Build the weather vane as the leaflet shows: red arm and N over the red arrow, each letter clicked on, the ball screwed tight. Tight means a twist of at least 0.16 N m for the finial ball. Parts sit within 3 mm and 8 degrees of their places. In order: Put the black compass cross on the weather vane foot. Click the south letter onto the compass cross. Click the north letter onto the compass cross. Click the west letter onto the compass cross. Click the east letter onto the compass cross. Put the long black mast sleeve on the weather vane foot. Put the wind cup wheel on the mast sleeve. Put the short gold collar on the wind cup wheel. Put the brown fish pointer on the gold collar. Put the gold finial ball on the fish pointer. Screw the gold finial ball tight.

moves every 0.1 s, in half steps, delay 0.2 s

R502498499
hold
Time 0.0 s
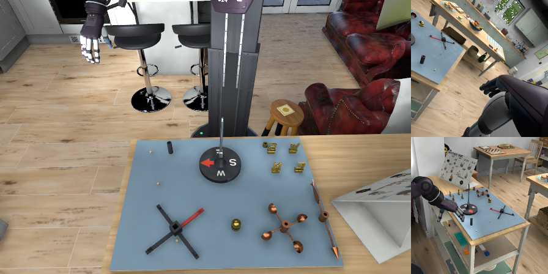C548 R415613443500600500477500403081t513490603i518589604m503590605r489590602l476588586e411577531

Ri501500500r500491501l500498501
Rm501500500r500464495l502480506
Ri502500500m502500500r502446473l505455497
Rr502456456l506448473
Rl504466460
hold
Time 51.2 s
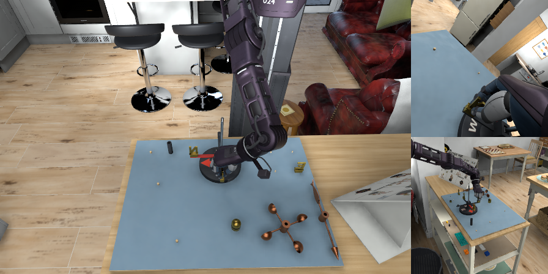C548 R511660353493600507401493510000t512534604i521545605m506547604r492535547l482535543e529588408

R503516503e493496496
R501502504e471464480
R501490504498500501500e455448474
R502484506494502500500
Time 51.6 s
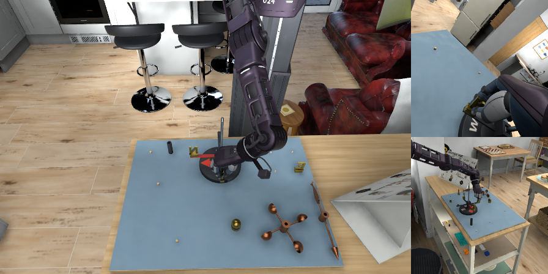C548 R512660353494600506401493510000t512535604i521545605m505547604r492535547l482535543e527586406

R502480508489502499500
R502484508491500498500
R502490506
hold
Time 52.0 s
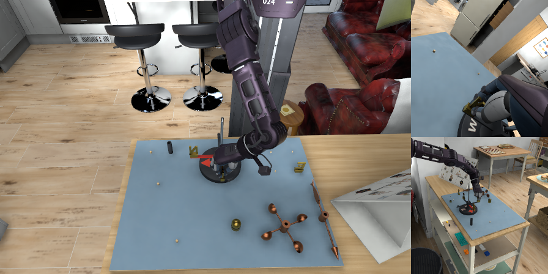C548 R512658353494600501401494510000t512534604i521545605m506547605r492535547l482535543e519576402

hold
Rt501514495i498493497m499494497r500501500
R502496501500498500500t500505498i499498499m500498499
Rt500499500i500501500m500501500r500499500e492506500
R502492501500500500500t500497500i500503500m500503500r500499500
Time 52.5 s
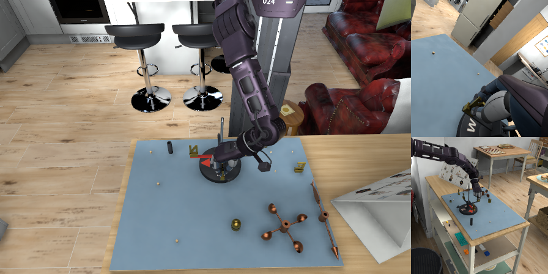C548 R512657353494600501401494510000t512534604i521545605m505547605r492536547l482535543e518575402

R501476504500502500500t500495500i500505500m500505500
R502460501t501489500i500511500m500510500r500500503l500500502
R507456504500498500500i500508500m500506500r500499503l500499503
R514456506500492500500t500494500i499505500r500499506l501498505
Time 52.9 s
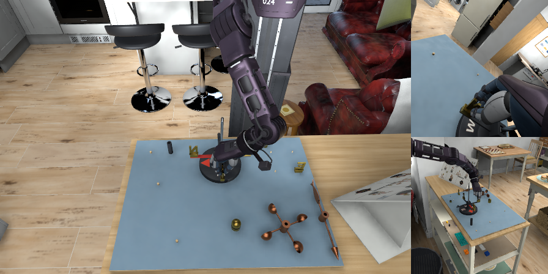C548 R512654353494600501401494510007t512530604i521549605m506551605r492535547l482535543e515572401

R537466512500476500500t500498500l500499503
R563476516500462500500l500500503
R582486521501448498500r500500502l500500501e507470496
R590490523501438498500r500500502l501499502e503484497
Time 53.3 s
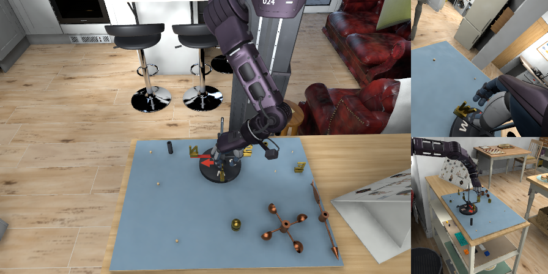C548 R517647355494600500400494499021t513523604i520556605m505556605r492534553l482533547e513563400

R588498522501434498500l500500501e498494501
R584504521499432498500l500500501e500504500
R577510521499434496500l500500501e498510501
R577514521501432498500e498518501
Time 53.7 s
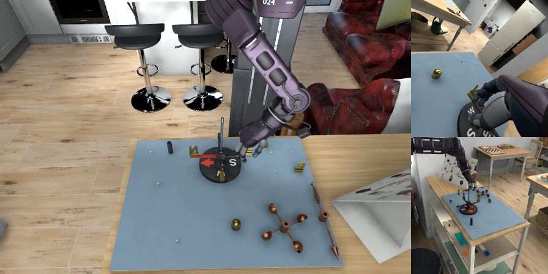C548 R536645359496600498413496452021t513523604i520556605m505556605r492534555l482533549e514561400

R575516519501434498500e499524502
R575522519501434498500e497526503
R575522519501434498500e499530504
R580528522501434498500e500540506
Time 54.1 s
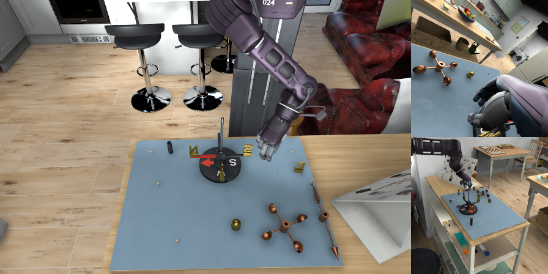C548 R550648362498600498440497420021t513523604i520556605m505556605r492534555l482533550e514565400

R582526521501436498500e499550511
R582528521501440498500e502556512
R568522517502454499500e504552513
R550516512502470499500e505540511
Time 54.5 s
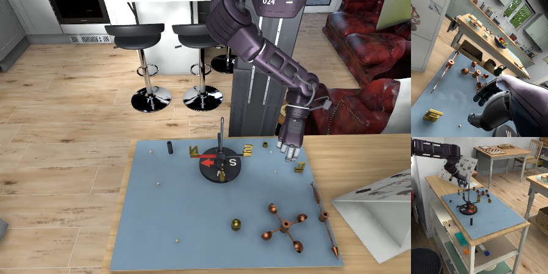C548 R566654366500600499482499402021t513523604i520556605m505556605r492534555l482533550e515574402

R528508508499486498500e502524508
R511504503499494498500
hold
hold
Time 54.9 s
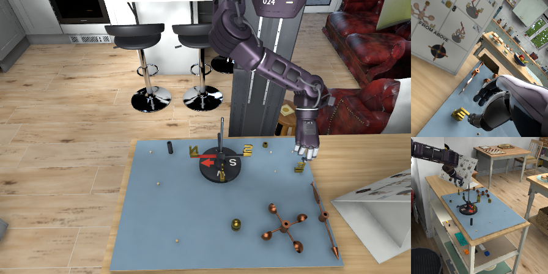C548 R575656368501600499501499400021t513523604i520556605m505556605r492534555l482533550e516580404

hold
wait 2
R499500502
hold
hold
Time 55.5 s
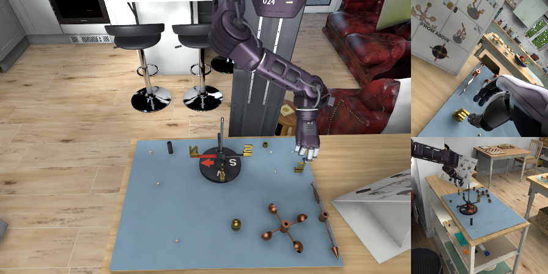C548 R575657368501600500502500400021t513523604i520556605m505556605r492534555l482533550e515580404

hold
R502520501t500501500i500499500m500499500e503528510
R502542499e503550518
R502558499e504566528
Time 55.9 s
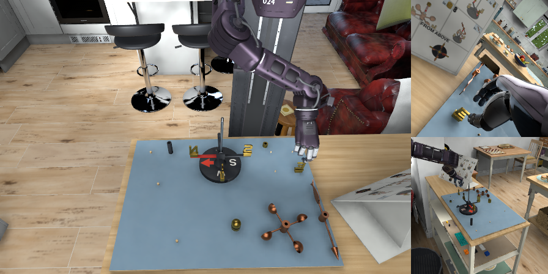C548 R575659368501600500502500400020t513523604i520556605m505556605r492534555l482533550e515581404

R502560499e509562529
R501552502e508552527
R501540502e507542523
R501522502e503526516
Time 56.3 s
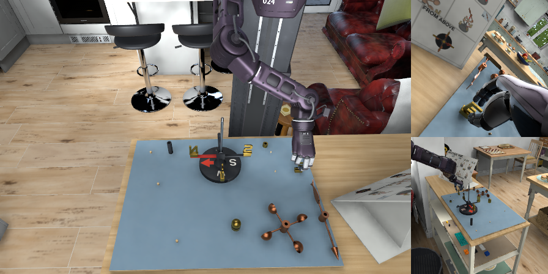C548 R575671368501600500502500400019t513523604i520555605m505555605r492534555l482533550e517593410

hold
hold
hold
Rt500505500i500495500m500495500
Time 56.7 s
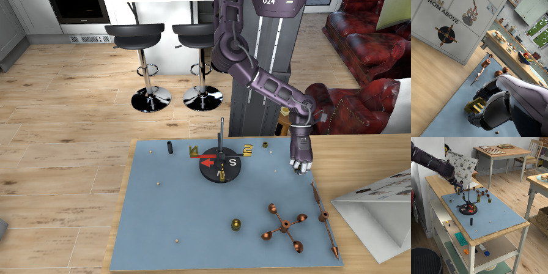C548 R575673368501600500502500400019t513523604i520555605m505555605r492534555l482533550e517597412

hold
Ri500494500m500495500
Rt500505500i500494500m500495500
Rt500504500i500494500m500495500
Rt500504500i500494500m500495500
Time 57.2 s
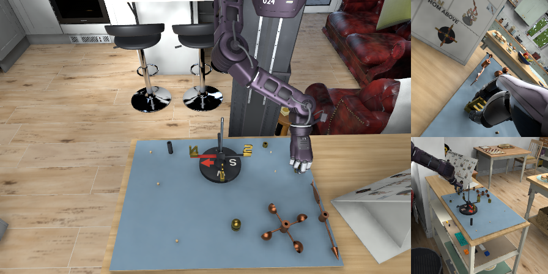C548 R575672368501600500502500400006t513529605i520548606m505549605r492534555l482533550e517597412

Rt500505500i500494499m500499500
Rt500505500i500498499m500500499
Rt500505498i499496498m499497498
Rt501511495i498493497m499493497r500500498l500500498
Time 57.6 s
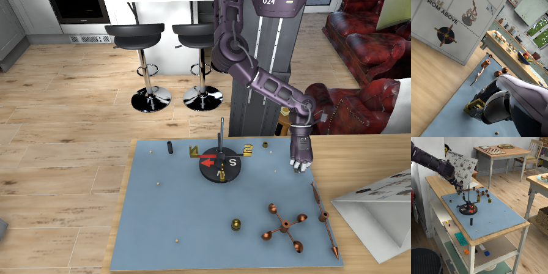C548 R575672367501600500502500400002t513532605i521545606m506548606r492534555l482533550e517597412

Rt502516492i497489495m499489495l501500498
Rt502516493i497489496r500500497
R501490504500502500500l501501498
R499476504r500500498
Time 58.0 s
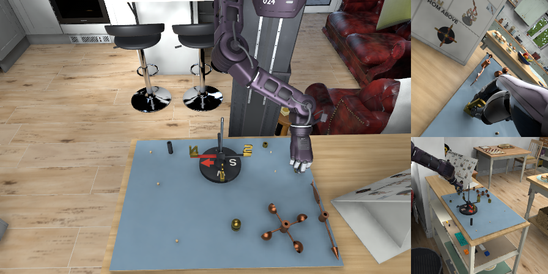C548 R575673367501600500502500400000t513533604i520545605m505547605r492534553l483533548e517597412

R490454509500508500500m499489495r500500498l500500498
R475436516500518500500r500500498l500500498
R462422518500530500500e458468485
R454416520500536500500m500492496r500500498l500500498e464448477
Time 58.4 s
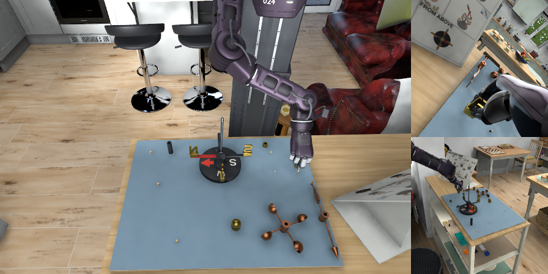C548 R572665369501600499496500400000t512533604i520544606m505545605r492534551l482533546e513594410

R451412523500542500500e486386454
R445406525502550501500e514326443
R435396526503558503500r499501499l500501499e529302456
R431390527501564504500
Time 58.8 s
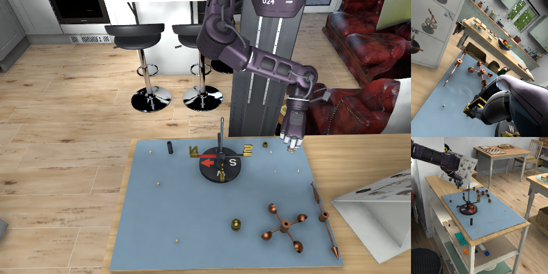C548 R562647374502600499468500405000t512533604i520544606m505545605r492534549l482533544e509573402

R432392531501566504500e518342503
R432392531502568501500e512356517
R432390531502568501500r500501499l500501499e505362530
R436392530502564501500e503368543
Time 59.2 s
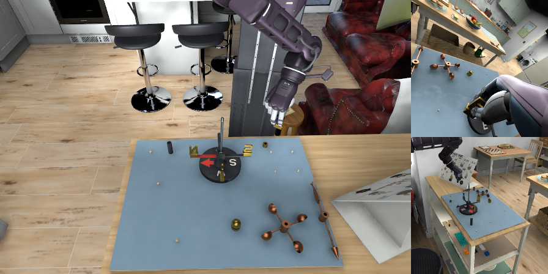C548 R546623380501600499425500434000t512533604i520544606m505545605r491534548l482534544e512540402

R433390528501560502500e512362559
R436394530501554502500e504374568
R440398529501548502500e485400567
R453418523502536499500e481430556
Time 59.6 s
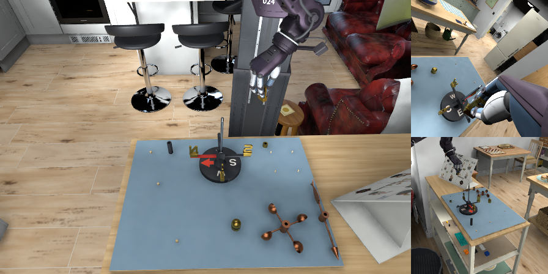C548 R533602386500600499405500468000t512533604i520544606m505545605r491535547l482535543e512513412

R465442517502524499500e490450545
R483468507e499472525
R497488503501504502500
hold
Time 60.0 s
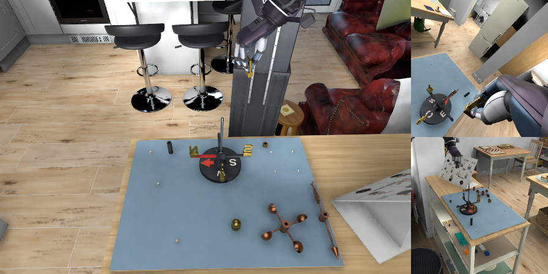C548 R526592389501600499402501482000t512533604i520544606m505545605r491535547l482535543e510502422

hold
hold
B500500495
B500500481
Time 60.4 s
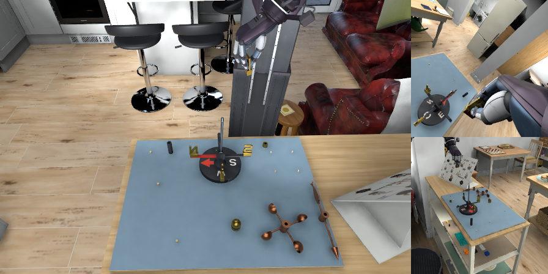C548 R527591389500600500402500482000t512533604i520544606m505545605r491535547l482535543e510502422

B500501463
B500501449
B500501448
B501500458
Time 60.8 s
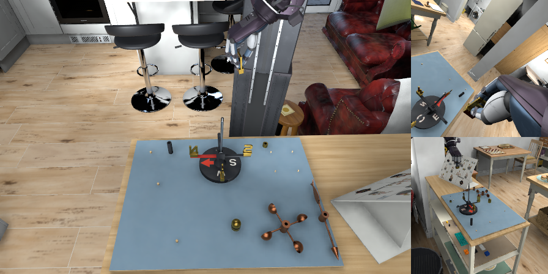C548 R518591392500600500400500491000t512533604i520544606m505545605r491535547l482535543e504502427

B501500477
hold
hold
hold
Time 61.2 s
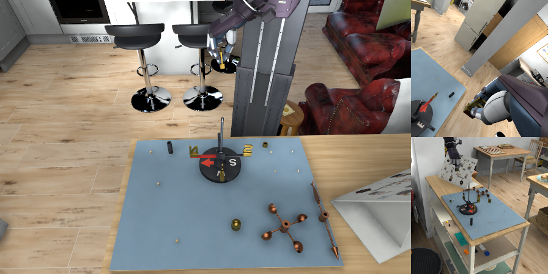C548 R510591396500600500400500499000t512533604i520544606m505545605r491535547l482535543e500502431

Ri497489495m500493496r500501500
hold
hold
hold
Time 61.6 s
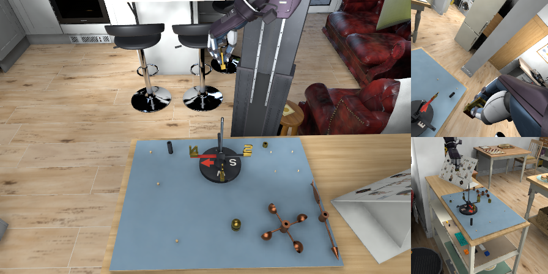C548 R511591396500600500400500499000t512533604i519544606m506545605r492536547l482535543e500502431

hold
R502502501
R502510501e500510500
R502520501e500522500
R502530501e501532502
R502538499e500540500
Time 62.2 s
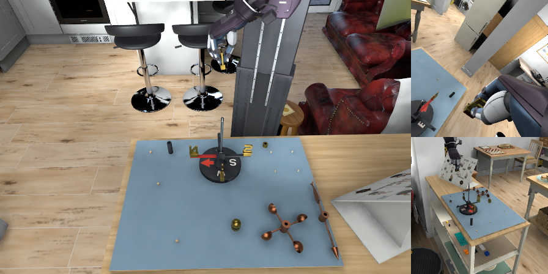C548 R511594396500600500400500499000t512533604i519544606m506545605r492536547l482535543e500504431

R502548499e501546498
R502556501e502552493
R502552501e501548496
R502544501e499544498
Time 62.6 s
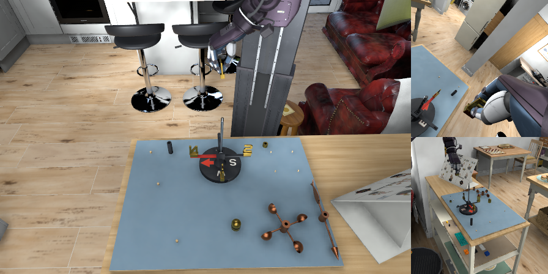C548 R511602396500600500400500499000t512533604i519544606m506545605r492536547l482535543e500513430

R502538501e500540500
R502538501t503516493i499490496e500540500
R502538501e501540502
R502540501e501542502
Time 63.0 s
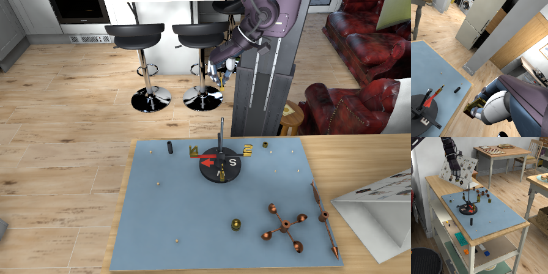C548 R511611396500600500400500499000t512533604i519544606m506545605r492536547l482535543e500522430

R502544501e500544500
R502544499e500544500
R502544499e500544500
R502542501e498544501
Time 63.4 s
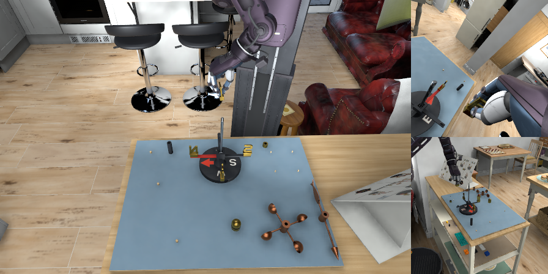C548 R511621396500600500400500499000t513533604i521544606m506546605r492536547l482535543e500531430

R502542501e498544501
R502544501e500544500
R502544501e500544500
R502542501e500542500
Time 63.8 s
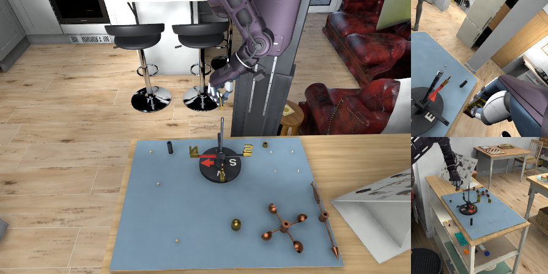C548 R511629396500600500400500499000t513533604i521544606m506546605r492536547l482535543e500540430

R502540501e500542500
R502540501e501540502
R502540499e499542502
R502542499t504516493m498492496e500544500
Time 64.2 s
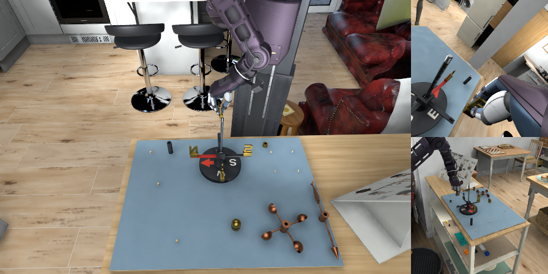C548 R511639396500600500400500499000t513533604i521544606m506546605r492536547l482535543e500549430

R502544501e500544500
R502540501e501542502
R502534501e498540507
R502524499e498532507
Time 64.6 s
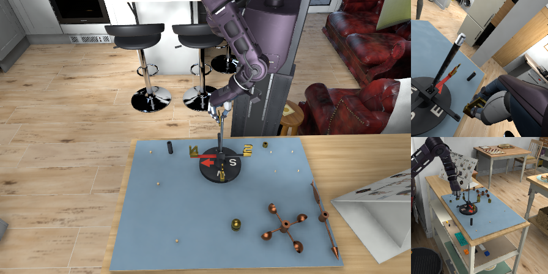C548 R511647396500600500400500499000t513533604i521544606m505546605r492536547l482535543e500558430

R501514502e499518504
R502506501
R502502501
hold
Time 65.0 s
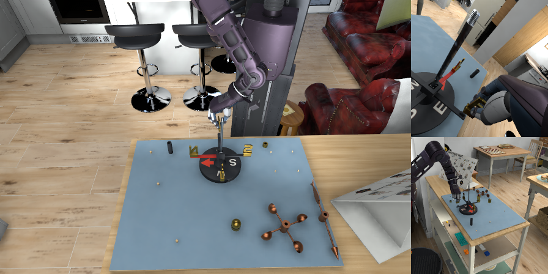C548 R511651396500600500400500499000t513533604i521544606m504545605r492536547l482535543e500562431

hold
R502506499500504506500
R504510499500508515500
R506512498501510516500i496489495
R506512498500508515500e520520477
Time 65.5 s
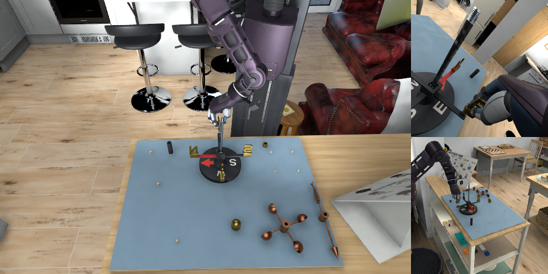C548 R510652396497600499400497501000t513533604i521544606m504545605r492536547l482535543e503563429

R504512499500506508500
R501514502
R501516502e497514489
R502518501e492518488
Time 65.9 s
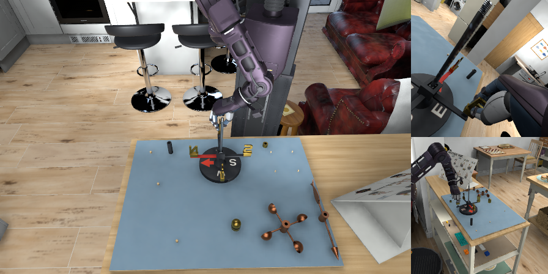C548 R511655395489599501401489506000t513533604i520544606m504545605r492536547l482535543e506566426

R502512501e493514492
hold
hold
hold
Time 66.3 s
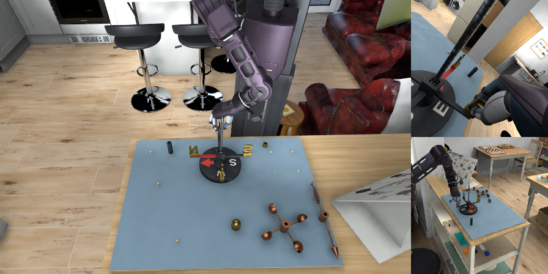C548 R511658396489599501401489506000t513533604i520544606m504545605r492536547l482535543e504568424

R501508502494498500500
R501516504489496499500
R502520506490496501500
R503518503e493514490
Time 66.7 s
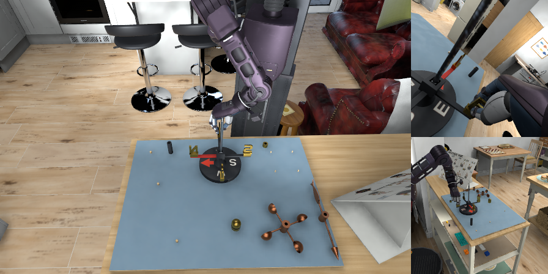C548 R511659396490599497401490505000t513533604i520544606m504545605r492536547l482535543e504569424

R503518503t503516494m500494497
R501524502
R501522502501500498500t501516494i498490496m500492497
R501520502
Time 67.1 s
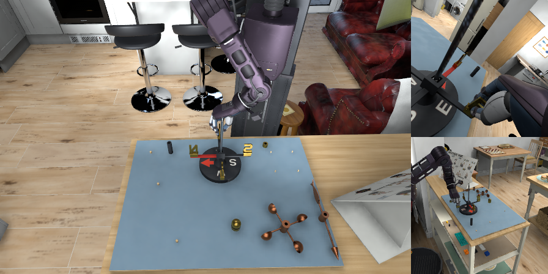C548 R511660396488599493401489505000t513534603i520544606m505546604r492536547l482535543e504570423

R500510500
R500498500504500499500e509492503
R501492498508500500500e510490505
R503486497511500501500
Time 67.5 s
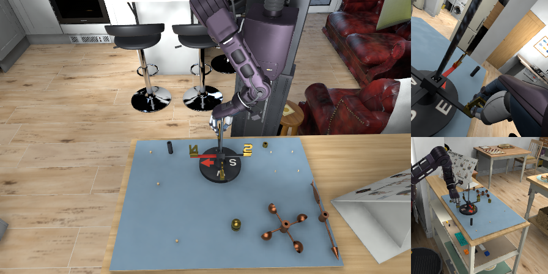C548 R511660396490599494401490505000t514533604i522544606m505545605r492536547l482535543e504569424

R502488499508500500500
hold
Rt502518492i496491496m500493496
R502498501
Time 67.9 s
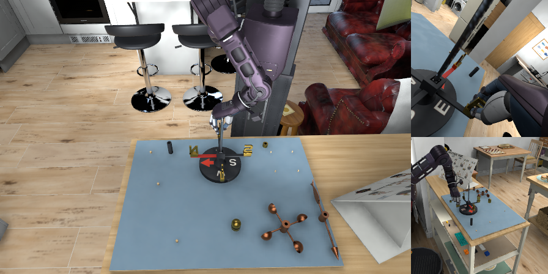C548 R511658396490600500401490504000t513533604i522544606m505545605r492536547l482535543e504568424

hold
hold
hold
Rt501513495i498493497m499494497
R502498501501498502500t500504499i499498499m500498499
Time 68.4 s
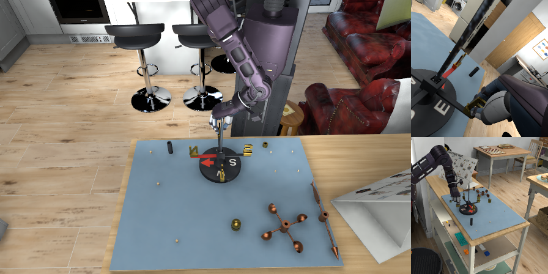C548 R511658396490600500401490504000t513533604i520544606m506545605r492536547l482535543e504568424

Rt500499500i500501500m500501500
R501492502498500501500t500497500i500503500m500503500
R501478502498502501500t500495500i500505500m500505500e506482513
R501464502t500486500i500516500m500514500r500500501l500499503e509472522
R500456500500498500500t500488500i500513500m500512500r500498505e513464529
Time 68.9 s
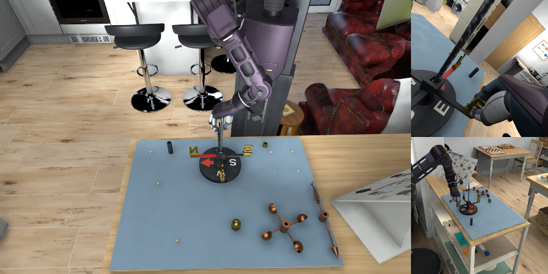C548 R511656396489599500401489504005t513530604i520547606m506548605r492536547l482535543e504567425

R493456498499494498500t500492500r500499504l501498505e508462535
R470464497501484498500l500500503e482466539
R441474493501472498500r500498503l500500502e448476541
R415492488501456496500r500498503l500500501e413490543
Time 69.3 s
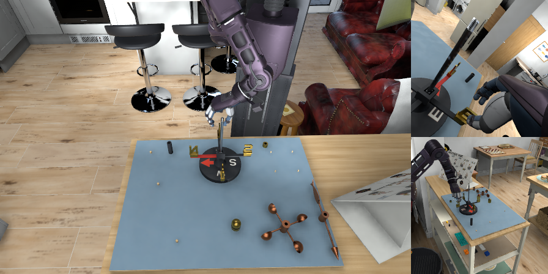C548 R507647395491600499401491496029t513519604i520560606m506560605r492535552l482534547e505560432

R402508486502446493500r500499503l500500501e375514548
R397524485502438493500l500500501e360534555
R399532482502436493500l500500501e355556560
R405536483503440495500e361574567
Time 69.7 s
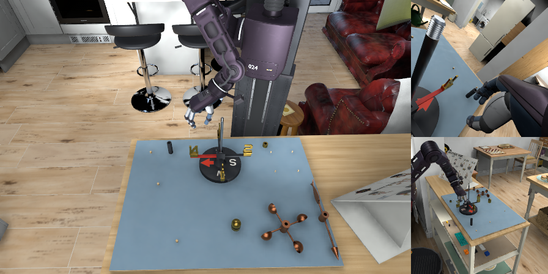C548 R489649392495600498407495464029t513519604i520560606m506560605r492533555l482534548e482561442

R412534485503448495500e377584570
R429530488501460498500r500500501e409576559
R450520492500474500500e441558541
R475510495500488500500e469534522
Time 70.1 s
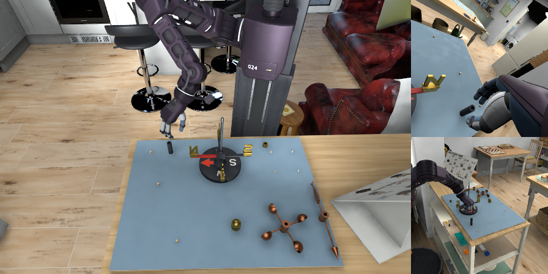C548 R471655389500600500426500432029t513519604i520560606m506560605r492533555l482534549e458576455

hold
hold
hold
hold
